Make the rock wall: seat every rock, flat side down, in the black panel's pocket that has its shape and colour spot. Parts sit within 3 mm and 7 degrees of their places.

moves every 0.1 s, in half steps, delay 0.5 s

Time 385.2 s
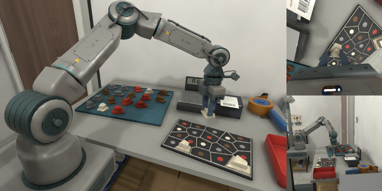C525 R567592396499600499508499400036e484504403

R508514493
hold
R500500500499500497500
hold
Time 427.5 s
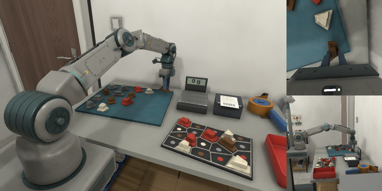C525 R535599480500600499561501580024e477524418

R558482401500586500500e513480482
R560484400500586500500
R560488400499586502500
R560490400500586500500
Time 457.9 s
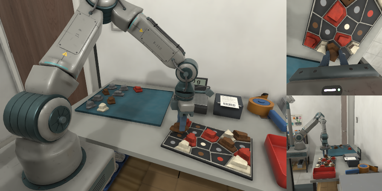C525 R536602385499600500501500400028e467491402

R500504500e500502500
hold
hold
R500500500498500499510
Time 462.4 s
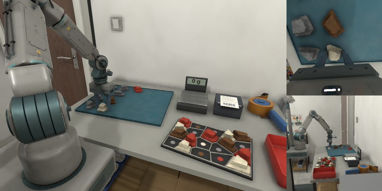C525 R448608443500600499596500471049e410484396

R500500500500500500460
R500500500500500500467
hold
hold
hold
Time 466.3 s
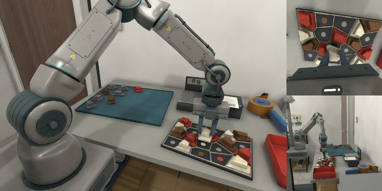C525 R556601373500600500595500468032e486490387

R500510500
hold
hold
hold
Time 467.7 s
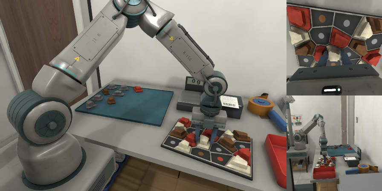C525 R556608373500600500595500468043e489493388

R412470579497488501500
R397476592499486502500
R390482598500484500500
R388486599500482500500e407472511
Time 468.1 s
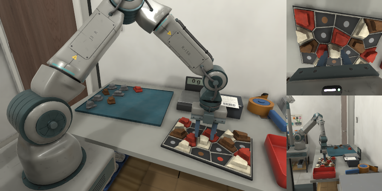C525 R555602374500600500595500468043e486490387

R388490599500482500500e411480513
R387492601499482502500e417486509
R388494599499484502500e425492506
R390496600499484502500e429496507
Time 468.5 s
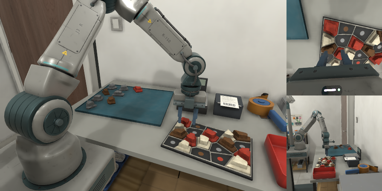C525 R539595389500600499597500476043e469482390

R388500599502482501500e432502509
R388502599502482501500
R388504599500482500500
R390506600499484502500
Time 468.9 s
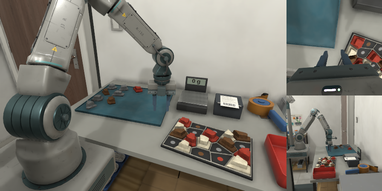C525 R515593409501600499599499489043e451477392

R387510601499484502500e444524527
R390512600502484501500e443532529
R392518594502482501500e447536531
R405524585502484501500
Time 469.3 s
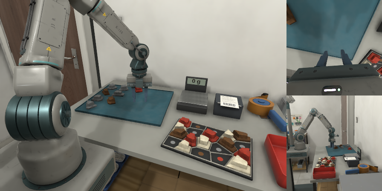C525 R493593430501600499600499501043e436477393

R427528566499488502500
R453530540
R478522519502498501500
hold
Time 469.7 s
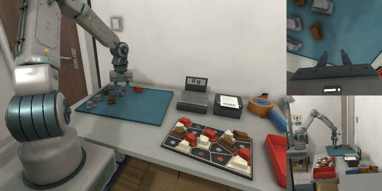C525 R467595453501600499599500514043e421484400

hold
R503500499
hold
hold
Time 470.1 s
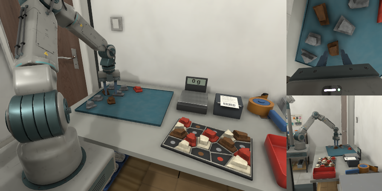C525 R454601465500600498598500521043e417490405

R500508500
R500518500
R501526498
R501528498
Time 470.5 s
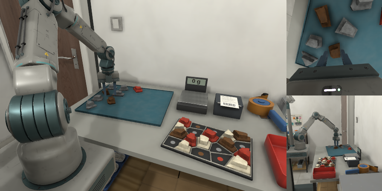C525 R453601465500600499598500521043e417490405

R500524500
R500518500
hold
hold
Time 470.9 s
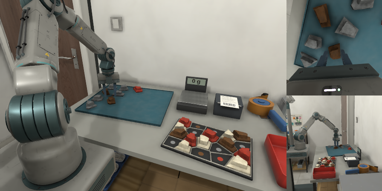C525 R453604465500600499598500521043e417491406

hold
R500500500500500500460
R500500500500500500460
R500500500500500500465
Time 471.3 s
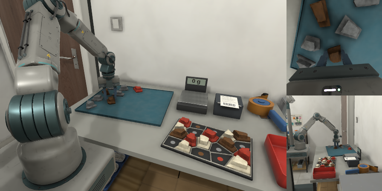C525 R453608465500600499598500521043e418493408

hold
hold
hold
hold
hold
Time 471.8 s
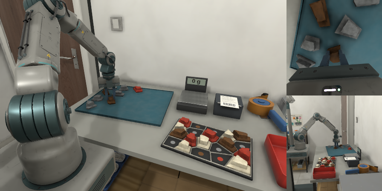C525 R454608465500600499598500521028e418493408

R500488500
R503476497
R515464485500510500500
R533462466500522500500e499476478
R554462443500536500500
R572466423498548499500
R587472408498558499500
R594478404500562500500
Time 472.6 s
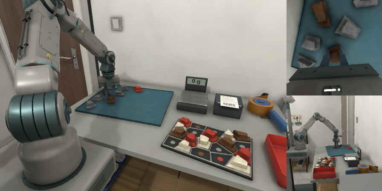C525 R454606465500600499598500521028e418492407

R594482402500562500500e530476478
R595482400498562499500
R593484399498564499500
R596488398498564499500
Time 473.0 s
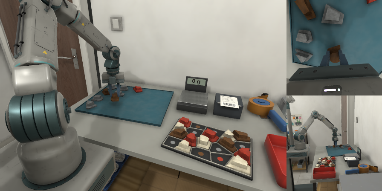C525 R466598452500600499600500492028e421483399

R596490398500564500500e544498500
R595492400500562500500
R593492399498562499500
R596494398498564499500
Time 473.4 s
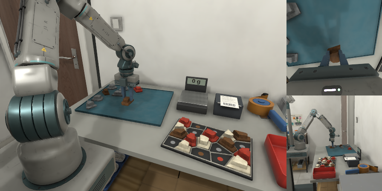C525 R483594434500600500589500455028e426480396

R596496398500564500500e566518514
R593498399500562500500e573524517
R593500399499562497500e581528514
R596502398499564497500e588532509
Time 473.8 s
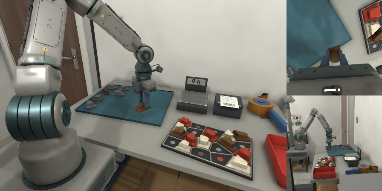C525 R502592413499600500560500420028e436478395

R596506398500564500500e596540506
R593510399500562500500e600546501
R583516408500556500500e596546495
R571522420499548497500
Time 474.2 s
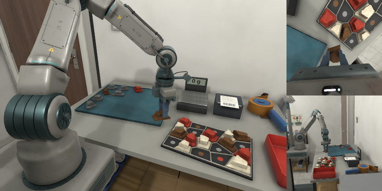C525 R521591392499600500519500402028e450482398

R549524445499534497500
R528522471500520500500
R511514490500508500500
hold
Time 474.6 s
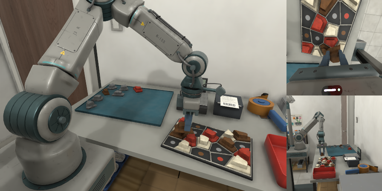C525 R541593371499600500473500404028e470490399

hold
hold
R497512501
R496526500
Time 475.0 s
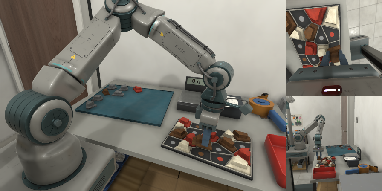C525 R551597359499600500449499414028e484497397

R497534501
R499534502
R500528500
R498524499
